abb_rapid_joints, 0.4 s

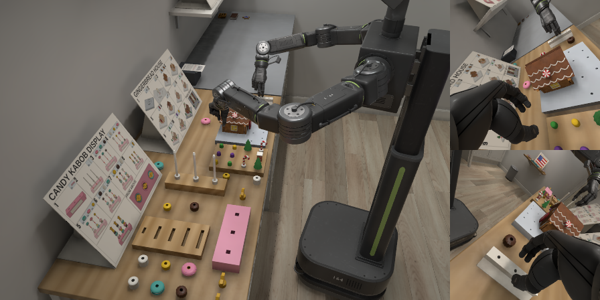R joints 68 34 -80 63 113 -72 -85, 554 -159 59, -1 0 -100, -22 98 0, 29, tips 13 19 104, 20 60 105, 5 60 105, -8 33 55, -18 32 50. L joints 74 62 -79 91 98 -53 -27, 559 273 161, 0 0 -100, -64 77 0, 30, tips 12 -18 104, 20 -60 105, 5 -60 105, -8 -34 56, -18 -33 50. Torso joints 738. Base. Camera 37 1373 969, 33 -71 -62, -91 -41 -1
T_ROB_R: MoveAbsJ [67.6,34.5,-80.1,62.5,112.8,-72.1,-84.7], vmax, fine, tool0;
T_ROB_R: g_MoveTo 28.5;
T_ROB_R: Set_thumb [12.8,18.9,104.0];
T_ROB_R: Set_index [20.0,60.0,105.1];
T_ROB_R: Set_middle [5.4,60.1,104.7];
T_ROB_R: Set_ring [-8.1,33.4,55.0];
T_ROB_R: Set_little [-17.9,32.4,49.9];
T_ROB_L: MoveAbsJ [74.1,62.2,-78.9,91.4,98.3,-52.9,-27.0], vmax, fine, tool0;
T_ROB_L: g_MoveTo 29.9;
T_ROB_L: Set_thumb [12.3,-17.9,104.2];
T_ROB_L: Set_index [19.8,-60.3,105.4];
T_ROB_L: Set_middle [5.4,-60.4,105.3];
T_ROB_L: Set_ring [-8.4,-33.5,55.7];
T_ROB_L: Set_little [-18.1,-33.0,50.3];
Set_torso [738.3];
Set_base [0.0,0.0,0.0];

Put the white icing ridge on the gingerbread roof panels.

T_ROB_R: MoveAbsJ [67.7,34.2,-80.1,62.2,112.8,-72.1,-84.7], vmax, fine, tool0;
T_ROB_R: g_MoveTo 28.3;
T_ROB_R: Set_thumb [12.9,18.8,104.0];
T_ROB_R: Set_middle [5.4,60.2,104.7];
T_ROB_R: Set_ring [-8.1,33.4,55.1];
T_ROB_R: Set_little [-17.4,32.5,49.2];
T_ROB_L: MoveAbsJ [74.1,62.2,-78.9,91.4,98.4,-52.9,-27.0], vmax, fine, tool0;
T_ROB_L: g_MoveTo 30.2;
T_ROB_L: Set_thumb [12.2,-17.9,104.1];
T_ROB_L: Set_index [19.7,-60.6,105.5];
T_ROB_L: Set_middle [5.4,-60.3,105.4];
T_ROB_L: Set_ring [-8.4,-33.5,55.9];
T_ROB_L: Set_little [-17.8,-33.2,49.8];
Set_base [0.0,0.2,0.0];
